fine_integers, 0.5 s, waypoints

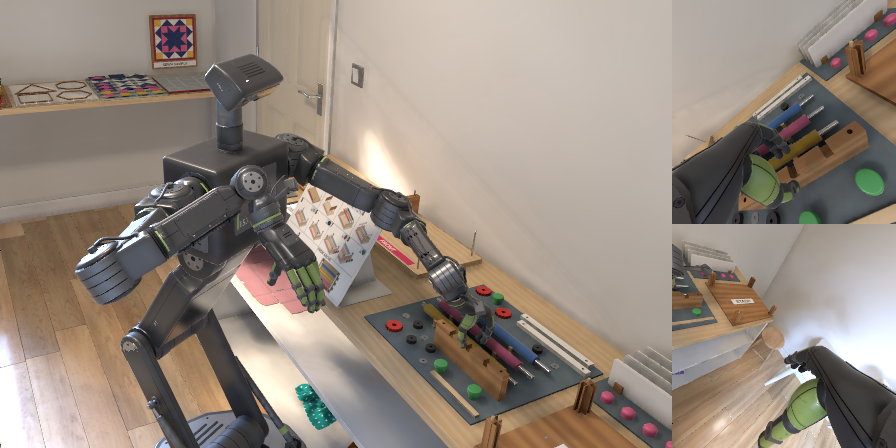R 402 -271 1170, 0 0 -100, 100 -8 0, 96, tips 15 -12 123, 21 106 124, 4 106 125, -13 107 122, -28 104 102. L 639 164 898, -1 0 -100, -48 -88 0, 40, tips 15 -20 124, 23 -74 125, 6 -74 125, -10 -40 66, -22 -39 59. Base. Camera 1007 -1191 1857, -44 78 -44, 85 52 6
40192,-27074,117018,23077,21280,-6,9600,1496,-1206,12306,2111,10566,12423,396,10634,12532,-1254,10670,12162,-2815,10437,10222,63909,16366,89813,30427,-7747,-110,3975,1495,-1956,12448,2345,-7434,12507,644,-7427,12511,-970,-3997,6568,-2151,-3932,5905,0,0,0

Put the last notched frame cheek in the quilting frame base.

40178,-27062,117025,23068,21274,-3,9600,1492,-1200,12307,2112,10562,12425,393,10631,12533,-1256,10666,12164,-2816,10434,10224,63882,16443,86528,30432,-7722,-98,4000,1506,-1935,12449,2322,-7446,12503,641,-7432,12508,-974,-4040,6586,-2129,-3936,5913,-7,4,1
